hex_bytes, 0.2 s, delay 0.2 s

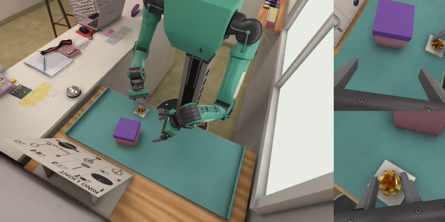R -99 857 612, 15 80 -58, -97 -1 -25, 40. L 2 724 408, -59 80 13, 21 0 98, 110. Base. Camera 900, 5 82 58, 100 -6 0

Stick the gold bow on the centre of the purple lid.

9098216DB7F681E81AA2E800800800800800800000800800800
